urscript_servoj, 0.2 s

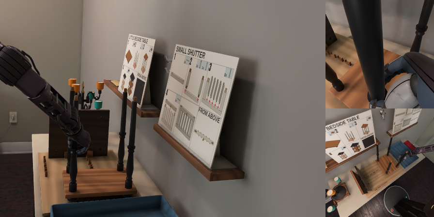R joints 70 60 -114 93 130 -15 -4, 442 -181 238, -28 58 -76, 96 20 -20, 19, tips 8 25 103, 19 51 105, 7 61 106, -11 51 102, -23 50 92. Torso joints 901. Base. Camera 271 -1473 707, 36 91 -23, 93 -35 9
servoj([1.2231, 1.0456, -1.9897, 1.6188, 2.2723, -0.2623, -0.0722])
rq_move(195)
set_thumb([0.008, 0.025, 0.103])
set_index([0.019, 0.051, 0.105])
set_middle([0.007, 0.061, 0.106])
set_ring([-0.011, 0.051, 0.102])
set_little([-0.023, 0.050, 0.092])
set_torso([0.901])
set_base([0.000, 0.000, 0.0000])

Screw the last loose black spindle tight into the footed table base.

servoj([1.2344, 1.0409, -2.0104, 1.6217, 2.2619, -0.2484, -0.0538])
rq_move(168)
set_thumb([0.008, 0.019, 0.103])
set_index([0.019, 0.058, 0.105])
set_middle([0.010, 0.065, 0.105])
set_ring([-0.011, 0.056, 0.101])
set_little([-0.023, 0.057, 0.092])
set_base([0.000, 0.000, 0.0001])
